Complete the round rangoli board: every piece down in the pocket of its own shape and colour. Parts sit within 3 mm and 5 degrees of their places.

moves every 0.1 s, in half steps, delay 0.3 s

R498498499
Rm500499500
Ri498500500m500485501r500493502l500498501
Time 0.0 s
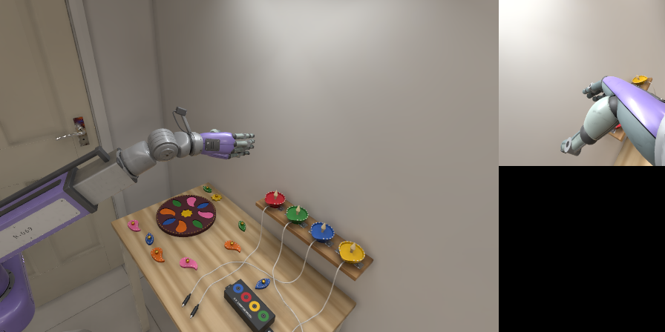C532 R498593446536525590593492465093t515490622i521603619m504605623r487605619l472601598e433597402

Ri496500500m500461494r500464501l501481507
Ri495500500m501443477r501442485l504457503
Rm502450466r503440464l509440482
Rm502471471r504462462l509452467
Rm501489484r503485473
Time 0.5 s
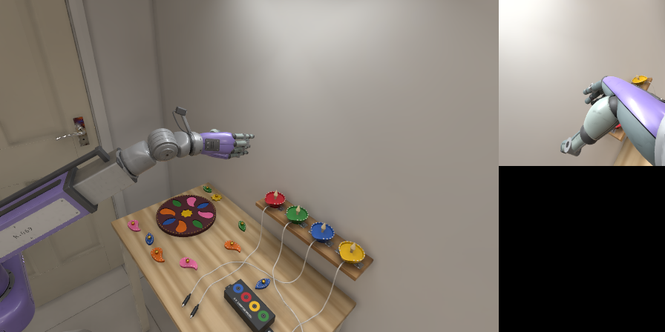C532 R498593446536525590593492465080t515490622i518603619m504566617r487570620l473581605e433597402

Rm501497494r501498490l502495487
Rr500499495l502499498
R500496497r500499497l501499498
R500486497e500488500
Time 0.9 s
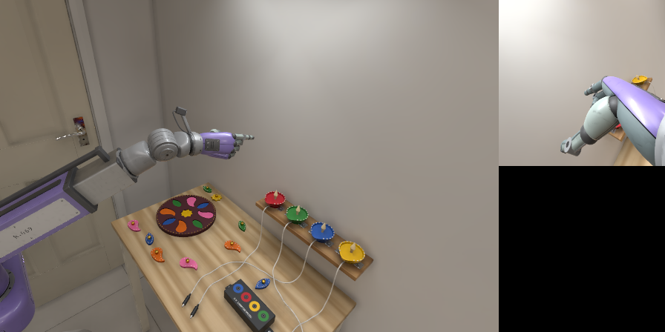C532 R498593446536525590593492465065t515490622i516603619m506537588r491532581l481533574e433597402

R500474500e502476501
R500462500l501500498e502464501
R498452499r500500499l501500499e500454500
R500444497e500446500
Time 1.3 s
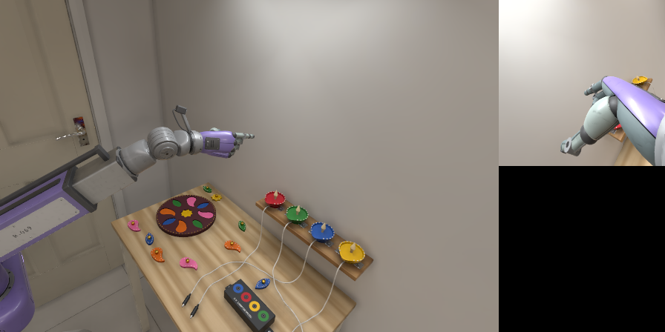C532 R498590446536525590593492465065t515490622i516603619m507537587r491532579l481532572e433594402

R498446499e500448500
R498450499e500452500
R498452499e500454500
R500450497e500452500
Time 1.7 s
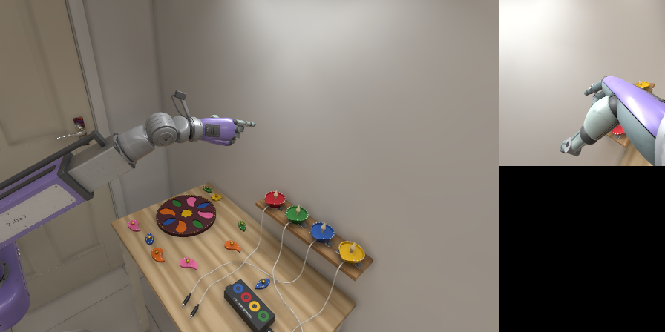C532 R498579446536525590593492465065t515490622i516603619m507537587r491532578l482532571e433584402

R500452497e500454500
R498454499e500456500
R498454499e500456500
R498452499e500454500
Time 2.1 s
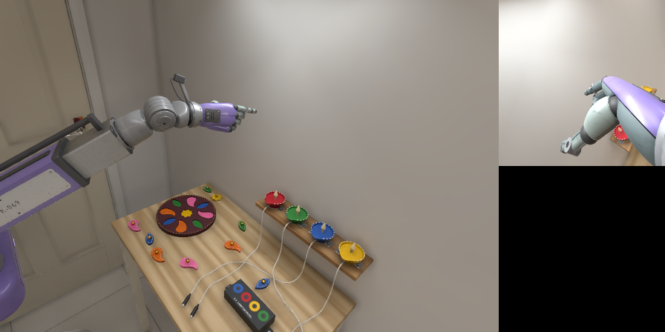C532 R498569446536525590593492465065t515490622i516603619m507537587r491532578l482532571e433574402

R500454497e500456500
R500458497e500460500
R498464499e500466500
R500462500e500464503
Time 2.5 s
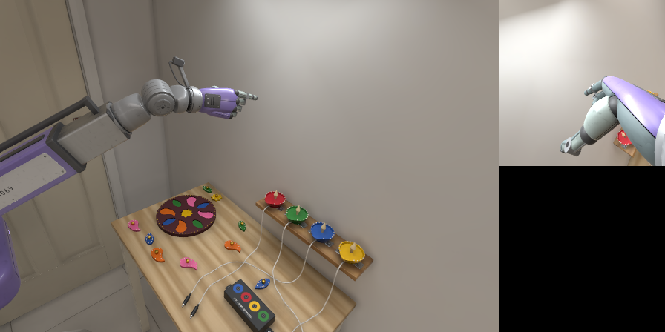C532 R498559446536525590593492465065t515490622i516603619m507537587r491532578l482532571e433564402

R500464500e500464503
R500470497e500470500
R498484499
R498494499
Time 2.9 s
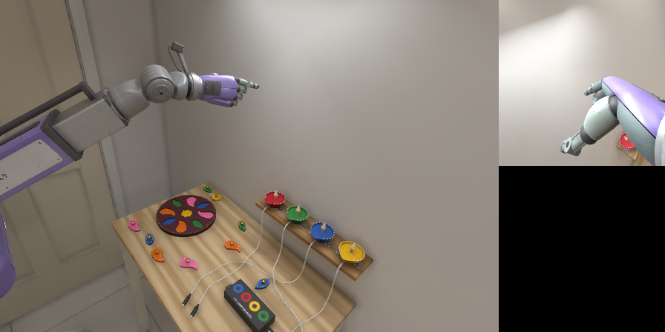C532 R498552446536525590593492465065t515490622i516603619m507537587r491532578l482532571e433556402

hold
hold
hold
B500501500
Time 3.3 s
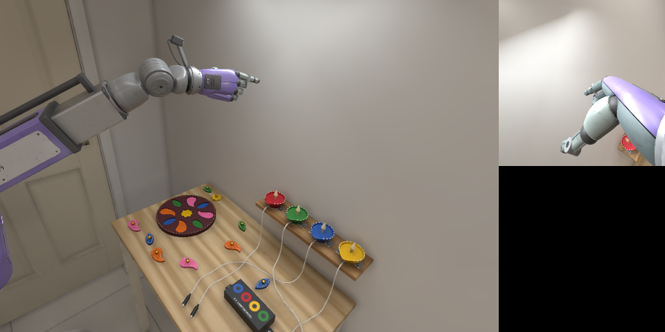C532 R498550446536525590593492465065t515490622i516603619m507537587r491532578l482532571e433554402

B498508500
B496521500
B493536500
B491547500
B489552500
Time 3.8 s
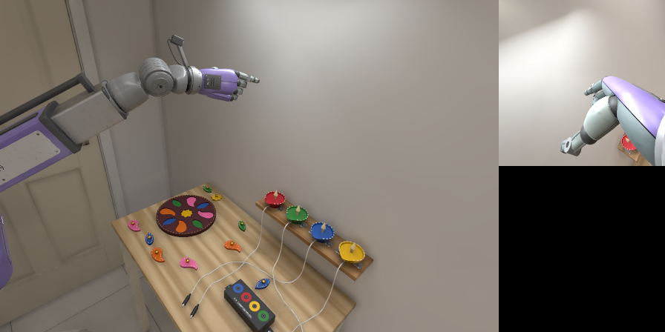C532 R497550447536525590593493465065t515490622i516603619m507537587r491532578l482532571e430554404

B489552500
B490548500
B493538500
B495526500
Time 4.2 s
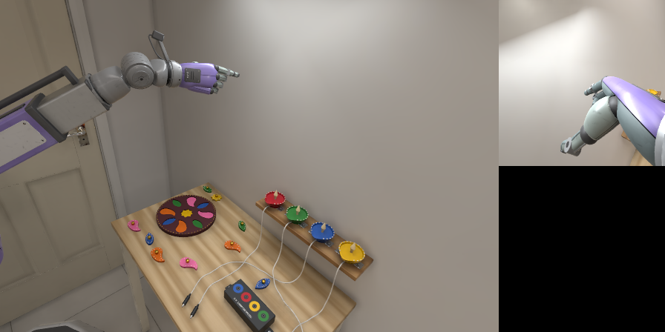C532 R479550460536525590593492465065t515490622i516603619m507537587r491532578l482532571e412554418

hold
hold
hold
hold
